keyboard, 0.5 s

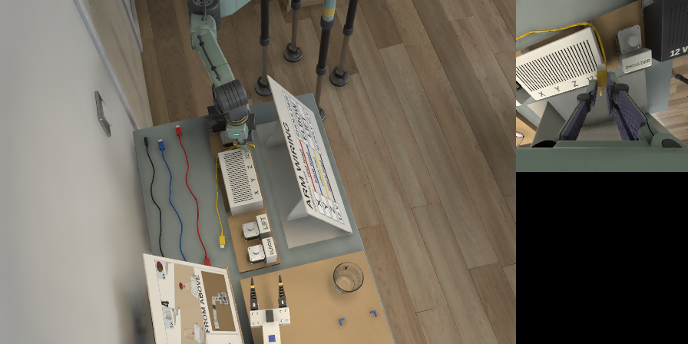R -73 1374 738, 9 100 1, 9 -2 100, 15. Base. Camera 1504, -2 91 42, 100 2 0

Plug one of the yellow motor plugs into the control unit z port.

> d47 f9 s40 q17 l1 x15
